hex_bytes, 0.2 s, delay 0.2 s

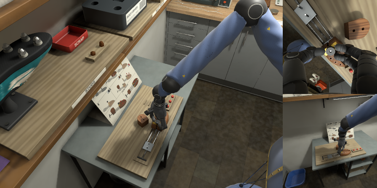R 67 1061 724, -1 100 0, -41 0 91, 25, tips 0 -25 159, 15 23 160, -15 23 160. Base. Camera 1150, -2 74 67, 100 3 0

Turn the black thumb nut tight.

7FC7FE808805803666E668007EE80180080D8078007E7800800800800
